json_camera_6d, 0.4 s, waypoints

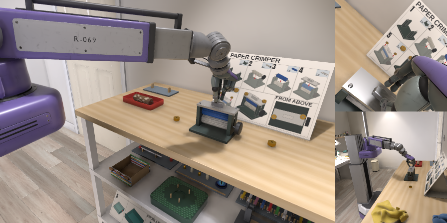R 190 -52 812, -1 91 42, 56 -34 76, 21, tips 15 30 122, 23 66 123, 6 66 123, -8 26 74, -16 30 60. Base. Camera 421, 1 -91 -41
{"arm": {"position": [0.190, -0.052, 0.812], "rotation": [-0.827, -0.245, 0.507, 0.563, -0.337, 0.755], "gripper": 0.021, "thumb": [0.015, 0.030, 0.122], "index": [0.023, 0.066, 0.123], "middle": [0.006, 0.066, 0.123], "ring": [-0.008, 0.026, 0.074], "little": [-0.016, 0.030, 0.060]}, "base": [0.000, 0.000, 0.000]}

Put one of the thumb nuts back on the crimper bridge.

{"arm": {"position": [0.131, -0.073, 0.840], "rotation": [-0.909, -0.185, 0.373, 0.416, -0.370, 0.831], "gripper": 0.041, "thumb": [0.015, 0.020, 0.122], "index": [0.024, 0.076, 0.123], "middle": [0.006, 0.076, 0.123], "ring": [-0.008, 0.030, 0.077], "little": [-0.017, 0.031, 0.069]}, "base": [0.000, 0.000, 0.000]}
